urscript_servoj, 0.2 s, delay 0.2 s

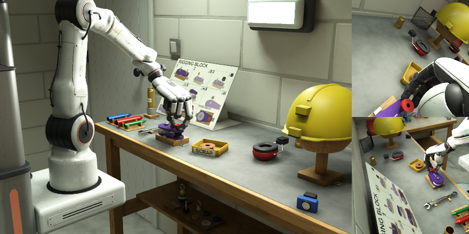R joints -20 4 117 -63 79 89, 531 30 80, 0 0 -100, 31 -95 0, 18, tips 21 46 176, 36 87 178, 7 84 177, -15 61 80, -31 59 72. Torso joints 457. Base. Camera -511 -1127 533, 64 72 -26, 74 -67 -1
servoj([-0.3507, 0.0664, 2.0419, -1.1072, 1.3818, 1.5522])
rq_move(222)
set_thumb([0.021, 0.046, 0.176])
set_index([0.036, 0.087, 0.178])
set_middle([0.007, 0.084, 0.177])
set_ring([-0.015, 0.061, 0.080])
set_little([-0.031, 0.059, 0.072])
set_torso([0.457])
set_base([0.000, 0.000, 0.0000])

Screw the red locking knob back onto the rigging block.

servoj([-0.2913, 0.3535, 1.6694, -1.0775, 1.9763, 1.8238])
rq_move(249)
set_thumb([0.028, 0.091, 0.156])
set_index([0.030, 0.063, 0.169])
set_middle([0.008, 0.065, 0.167])
set_ring([-0.015, 0.061, 0.079])
set_base([0.000, 0.000, -0.0006])
